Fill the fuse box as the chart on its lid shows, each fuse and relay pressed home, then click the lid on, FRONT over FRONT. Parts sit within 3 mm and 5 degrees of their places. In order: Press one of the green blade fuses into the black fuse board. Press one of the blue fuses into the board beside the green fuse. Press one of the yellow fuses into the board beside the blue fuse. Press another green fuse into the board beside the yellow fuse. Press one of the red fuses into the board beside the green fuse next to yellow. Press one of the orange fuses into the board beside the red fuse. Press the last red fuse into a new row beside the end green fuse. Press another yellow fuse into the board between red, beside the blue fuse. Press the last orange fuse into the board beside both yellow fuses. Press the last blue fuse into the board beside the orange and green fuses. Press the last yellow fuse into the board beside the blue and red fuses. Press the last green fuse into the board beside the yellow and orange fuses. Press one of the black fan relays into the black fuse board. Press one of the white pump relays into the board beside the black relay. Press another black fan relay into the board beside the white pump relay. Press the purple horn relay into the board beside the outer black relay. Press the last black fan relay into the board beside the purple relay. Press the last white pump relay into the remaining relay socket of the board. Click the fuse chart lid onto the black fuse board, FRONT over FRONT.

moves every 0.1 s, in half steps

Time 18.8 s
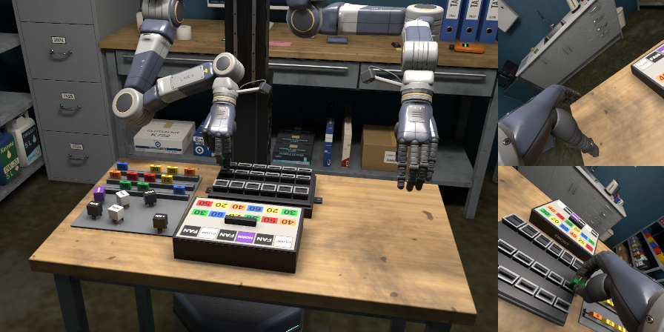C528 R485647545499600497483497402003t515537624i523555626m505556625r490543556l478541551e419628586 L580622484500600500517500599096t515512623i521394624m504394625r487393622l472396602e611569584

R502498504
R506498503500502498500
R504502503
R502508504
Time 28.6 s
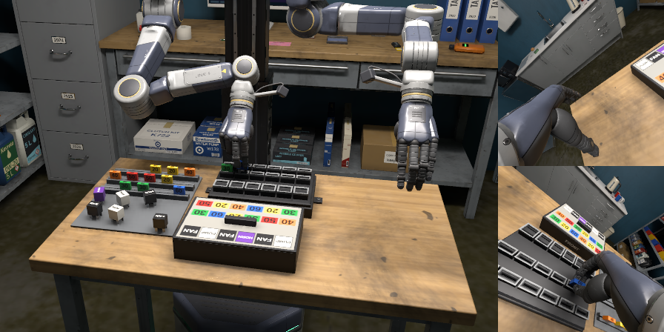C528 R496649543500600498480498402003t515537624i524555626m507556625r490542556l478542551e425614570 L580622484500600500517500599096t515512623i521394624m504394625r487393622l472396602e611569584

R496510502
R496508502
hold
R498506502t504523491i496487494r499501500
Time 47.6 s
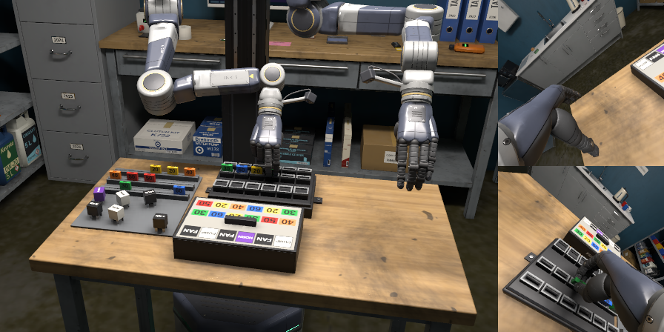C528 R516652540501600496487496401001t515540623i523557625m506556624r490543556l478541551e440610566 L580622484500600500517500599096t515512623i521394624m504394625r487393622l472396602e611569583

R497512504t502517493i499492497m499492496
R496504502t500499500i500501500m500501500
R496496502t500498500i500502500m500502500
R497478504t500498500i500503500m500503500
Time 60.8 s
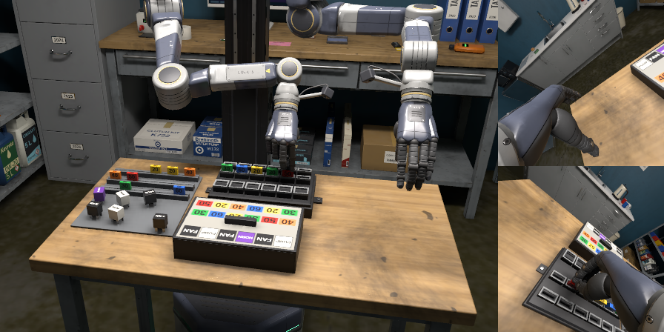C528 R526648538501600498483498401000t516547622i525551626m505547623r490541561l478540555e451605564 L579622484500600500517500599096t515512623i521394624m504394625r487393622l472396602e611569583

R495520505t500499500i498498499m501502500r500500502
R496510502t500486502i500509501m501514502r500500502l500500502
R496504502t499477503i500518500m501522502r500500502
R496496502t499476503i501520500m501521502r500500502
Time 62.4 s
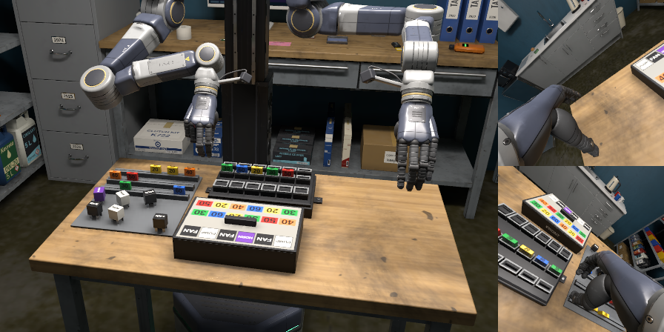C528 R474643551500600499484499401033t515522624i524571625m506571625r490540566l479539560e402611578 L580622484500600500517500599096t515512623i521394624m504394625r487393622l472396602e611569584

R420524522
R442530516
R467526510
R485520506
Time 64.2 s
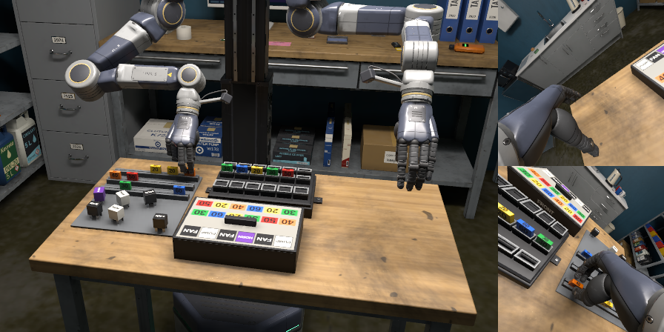C528 R460659555500600500484500401014t515531624i524560625m506561625r490540566l479539560e387611593 L579622484500600500517500599096t515512623i521394624m504394625r487393622l472396602e611569584

R498510502t500504500i500495500m500495500
Rt500505500i500495500m500495500
R498500502t500505500i500495500m500495500
Rt500504499i500498499m500498499
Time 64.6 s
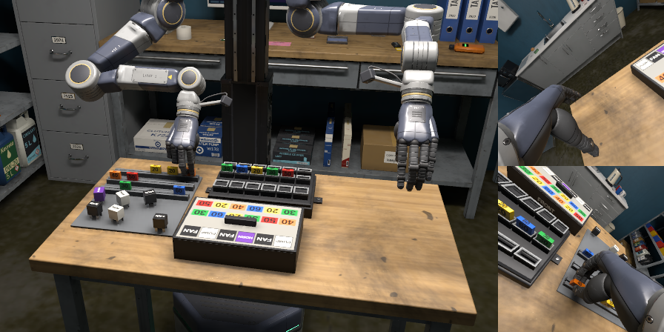C528 R460660555500600500484500401006t515535625i524556626m506556626r490540566l479539560e387611593 L579622484500600500517500599096t515512623i521394624m504394625r487393622l472396602e611569584

Rt501512496i498495498m500495497r500500498l500500498
Rt502520492i498491496m499492495r500500497
Rt502522490i498489495m499490494r500500497l501500497
Rt502522491i498487495m499489495r500500497
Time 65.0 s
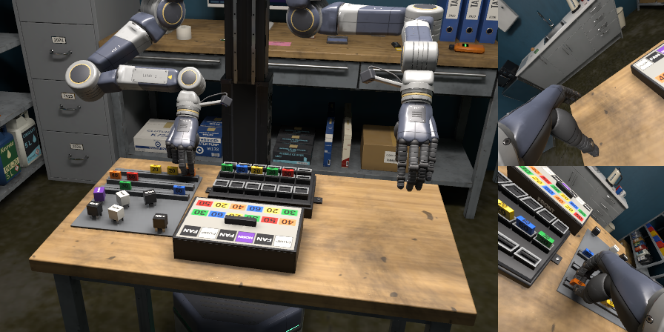C528 R460660555500600500484500401004t515537624i524555625m506556625r490540563l479539557e387611593 L579622484500600500517500599096t515512623i521394624m504394625r487393622l472396602e611569584

R498496502i497488495r500500497l501501497
R498478502r500500497
R500454502r500500497l500500498
R508426501r500501497l500500498
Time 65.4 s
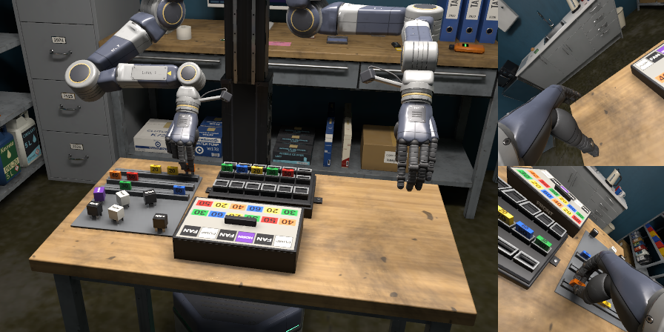C528 R460655555500600500484500401003t515536624i524555625m507555625r490540560l479540554e387611592 L579622484500600500517500599096t515512623i521394624m504394625r487393622l472396602e611569584

R520410497e530490452
R547424490r500501498l500501498e561492426
R578448482498500500500e592498416
R596474478e607500424
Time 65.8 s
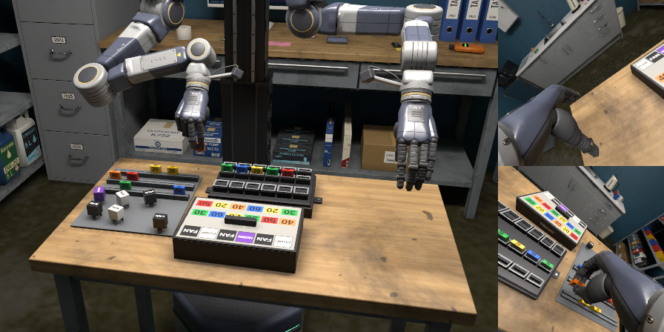C528 R471639552500600499484499401003t515536624i524555625m507555625r490541557l479541552e400610578 L579622484500600500517500599096t515512623i521394624m504394625r487393622l472396602e611569584

R602492477498500500500r499501499l500501499e607496438
R604498479e605494450
R604498479e604488460
R602500479r500502499e599484469
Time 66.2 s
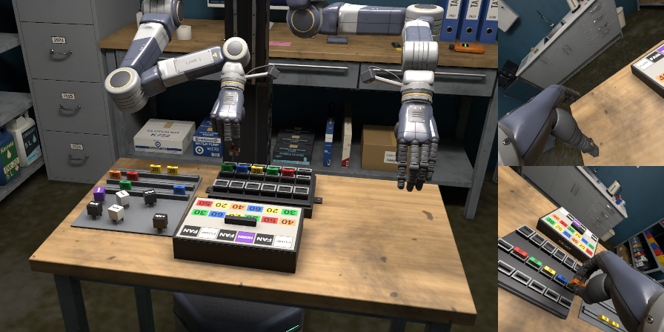C528 R494638547499600499484499401003t515536624i524555625m507555625r490542557l478542551e423608566 L580622484500600500517500599096t515512623i521394624m504394625r487393622l472396602e611569584

R602500477496500499500e598482477
R604500477e597478484
R604500477e596476492
R602500477e595474498
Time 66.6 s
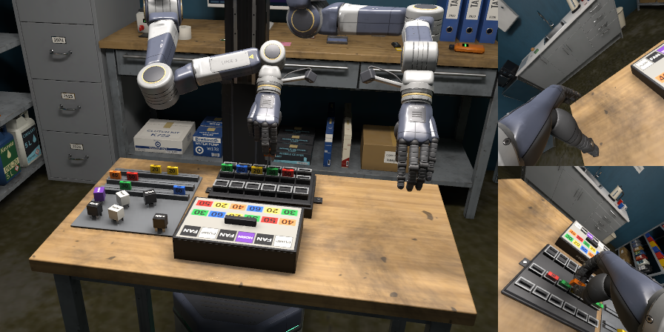C528 R517638541499600498483498401003t515536624i524555625m507555625r490543556l478542551e445603563 L580622484500600500517500599096t515512623i521394624m504394625r487393622l472396602e611569584

R596504478496500501500e589474505
R578518482e572484511
R555530487
R525532493
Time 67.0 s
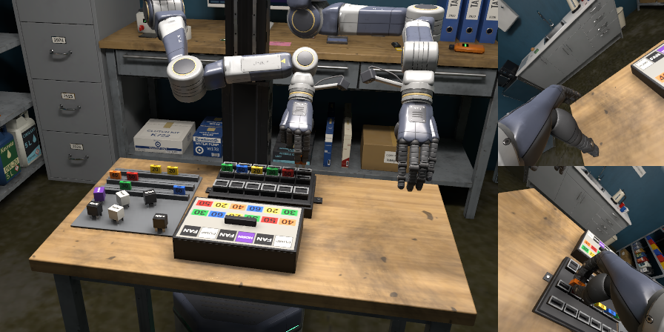C528 R533641537498600497483497401003t515536624i524555625m507555625r490543556l478542551e461600565 L580622484500600500517500599096t515512623i521394624m504394625r487393622l472396602e611569584

R506524497
R498518500
R498512502
R499506504
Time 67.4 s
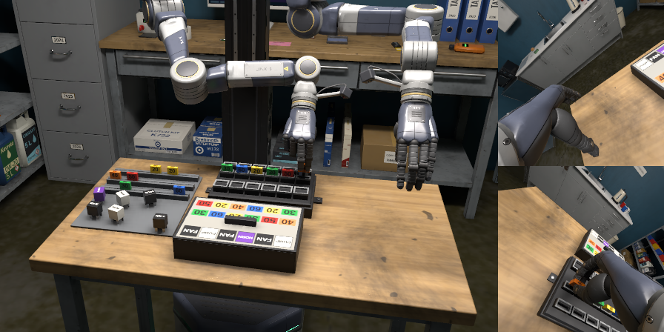C528 R536647536499600496483496401003t515536624i524555625m507555625r490543556l478542551e462602566 L579622484500600500517500599096t515512623i521394624m504394625r487393622l472396602e611569584

hold
hold
hold
hold
hold
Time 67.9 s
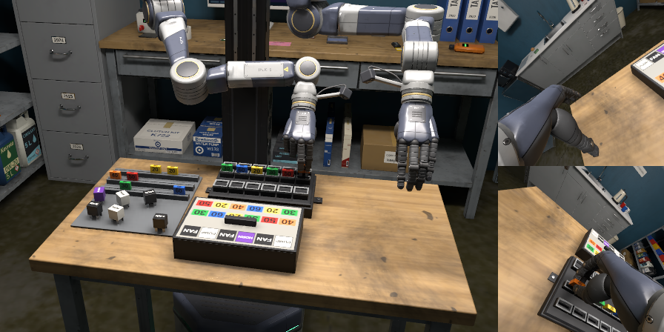C528 R536647536499600496483496401003t515536624i524555625m507555625r490543556l478542551e462602566 L580622484500600500517500599096t515512623i521394624m504394625r487393622l472396602e611569584

R498502500
R498508500502502500500
R498512500
R498512502
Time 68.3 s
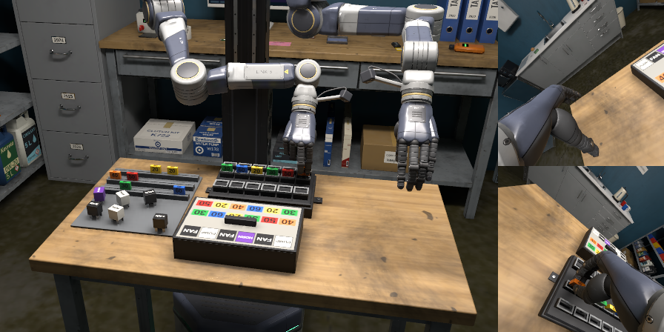C528 R536649536499600497483497402003t515536624i524555625m507555625r490543556l478542551e462602566 L580622484500600500517500599096t515512623i521394624m504394625r487393622l472396602e611569584

R499510504
R497508504
hold
R498504502
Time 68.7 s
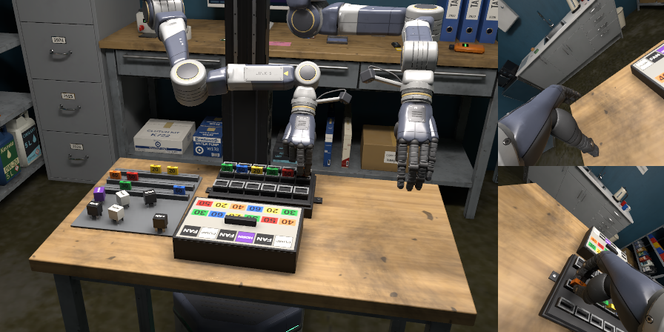C528 R535650536499600497483497402003t515536624i524555625m507555625r490543556l478542551e462603566 L579622484500600500517500599096t515512623i521394624m504394625r487393622l472396602e611569584

hold
hold
R497506504t504528487i497486494m499486492
R497510504t507544473i495477489m498478486r500499501l500500501
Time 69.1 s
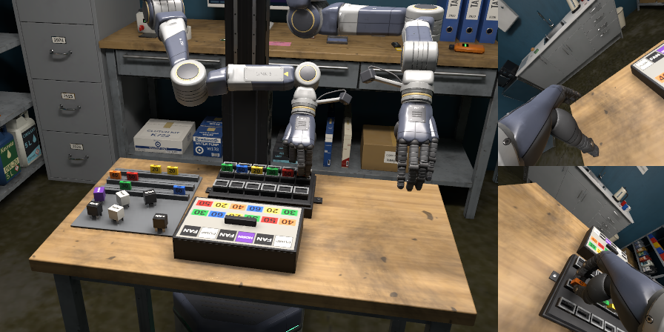C528 R536651536499600497483497402003t515537624i524555625m509555625r490543556l478542551e462603567 L580622484500600500517500599096t515512623i521394624m504394625r487393622l472396602e611569584

R497516504t511553459i493471483m496472480
R495526507t510553458i493470482m494471479l501500500
R491534509r500501499l500500499
R491536509t510553458m497471480
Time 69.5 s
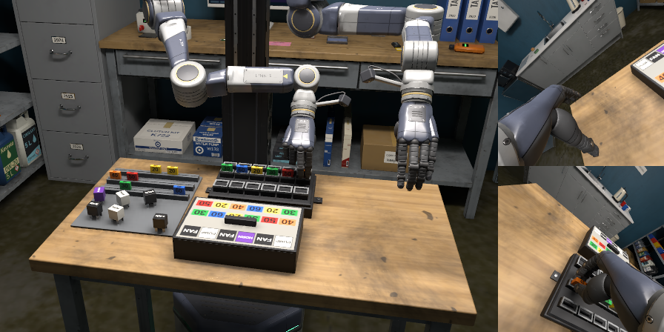C528 R536652536500600496483496402001t515539623i524555625m507555625r490543556l478542551e461604567 L580622484500600500517500599096t515512623i521394624m504394625r487393622l472396602e611569584

R491536509
hold
hold
R495516505t504531484i496483492m498484491e502496500
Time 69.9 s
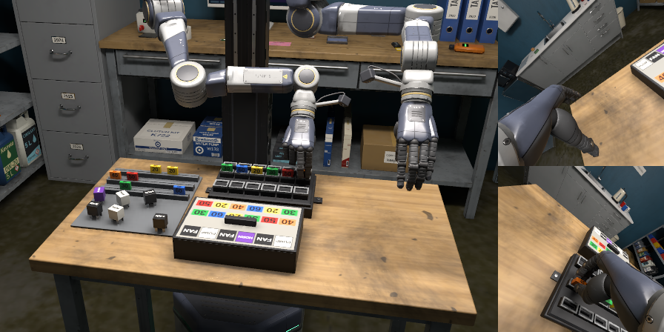C528 R536652536500600495483495402001t515539623i523555625m507555625r490543556l478542551e461605567 L579622484500600500517500599096t515512623i521394624m504394625r487393622l472396602e611569583

R496502502t501500500i500499500m500499500
R498498500t500498500i501501500m499501500
R498498502t500498500i502503500m498503500
R497490504502500500500t500499499i501504500m499504500
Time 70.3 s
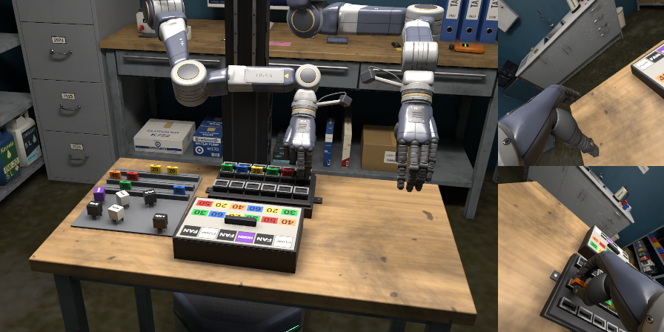C528 R536652536499600497483497402008t515534623i523557625m507557625r490543556l478542551e462603567 L579623484500600500517500599096t515512623i521394624m504394625r487393622l472396602e611569583

R497482504t500497500i501506500m500506500r500499502l500500501
R498478502502500498500t500496501m500504500r500500504l501497503
R498478502t500497501r500499504l501499504
R496478502502498498500t500499501r500497504l501498504
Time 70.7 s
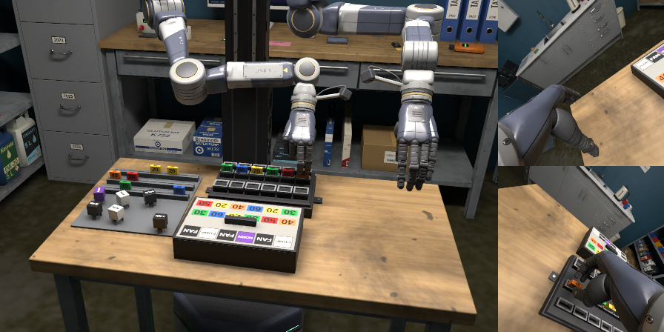C528 R536648536500600499483499402016t515531624i524562626m507562625r490543559l478540554e461602566 L580622484500600500517500599096t515512623i521394624m504394625r487393622l472396602e611568584

R496480502r500497504l501500505
R498486502502500500500r500499504
R498494502r500501503
Rr500500502l500500502
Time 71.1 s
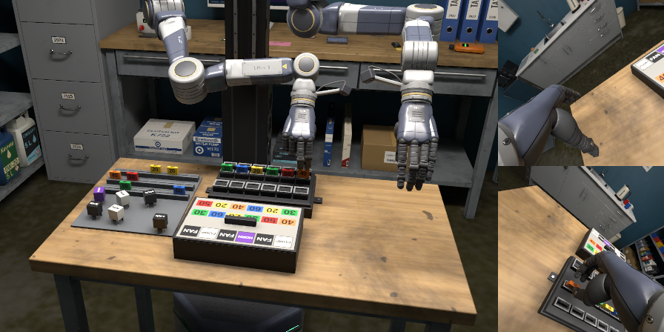C528 R535645536500600500483500401016t515531625i524563626m507562625r490541565l479539559e461601565 L580622484500600500517500599096t515512623i521394624m504394625r487393622l472396602e611568584

Rr500500502
Rt500505500i500495500m500496500
Ri500494500m500495500
Rt500505500i500494500
Rt500505500i500494500m500495500
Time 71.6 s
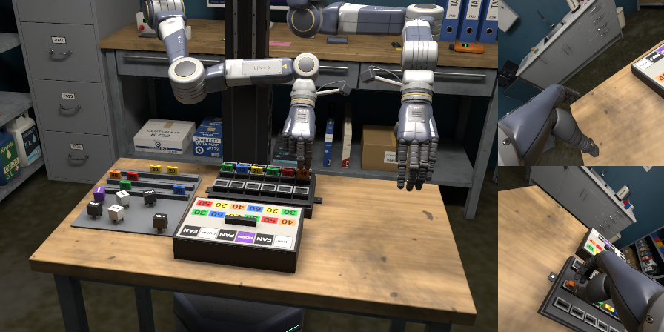C528 R535645536500600500483500401007t515536625i524557626m507558625r490540566l479539560e461601565 L580622484500600500517500599096t515512623i521394624m504394625r487393622l472396602e611568584

Rt500505500i500494500m500495500
Rt500505500i500494500m500495500
Rt500502499i499498499m500499499
Rt502517493i497490496m499492496r500500499l500500499
